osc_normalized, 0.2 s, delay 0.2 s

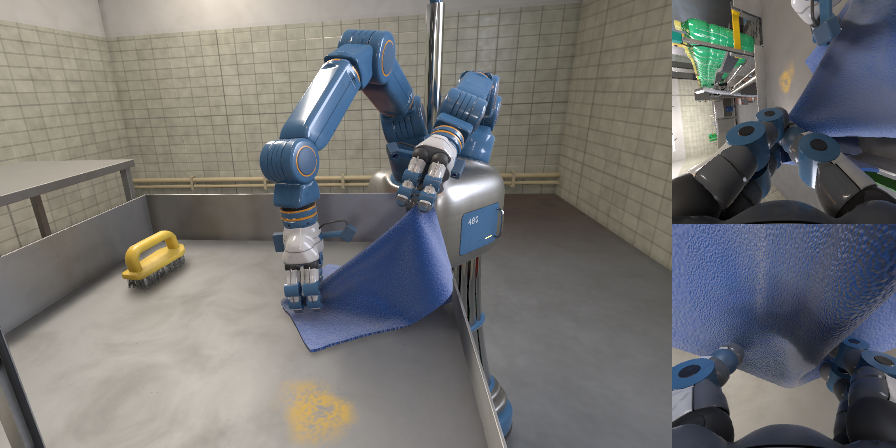R 289 -668 955, 6 7 -100, 72 -69 0, 75, tips 0 -50 116, 15 48 117, -15 48 117. L 414 -546 1108, 25 -80 -54, -41 42 -81, 0, tips 0 4 115, 17 -5 118, -19 -10 120. Camera 812 -989 1275, -77 56 -32, 60 80 -4

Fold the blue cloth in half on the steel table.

[-0.001, 0.002, -0.007, 0.000, 0.000, 0.000, -0.32, 0.000, 0.000, 0.000, 0.000, 0.000, 0.000, 0.000, 0.000, 0.000, 0.000, 0.000, 0.000, 0.000, 0.000, 0.000, 1.00, 0.000, 0.000, 0.000, 0.000, 0.000, 0.000, 0.000, 0.000, 0.000]
